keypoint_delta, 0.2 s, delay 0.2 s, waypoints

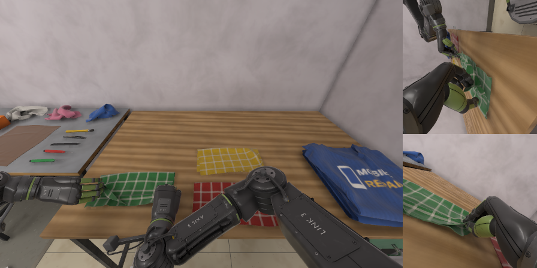R -125 489 300, -10 79 60, 5 -60 80, 0, tips 14 48 122, 23 52 126, 3 47 126, -12 47 122, -28 49 109. L -372 474 312, 24 68 69, -94 0 33, 33, tips 15 -23 124, 21 -71 125, 4 -71 125, -12 -71 121, -28 -73 109. Base. Head 0 36. Camera 1296, 0 60 80, 100 0 0

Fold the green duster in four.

R500501500501499501501498501t507534478i496473486m502488493r500500500l500500500 L487493486502500499502500499t500499500i500499499m500500500r500500500l500500500 B500500500 E500501
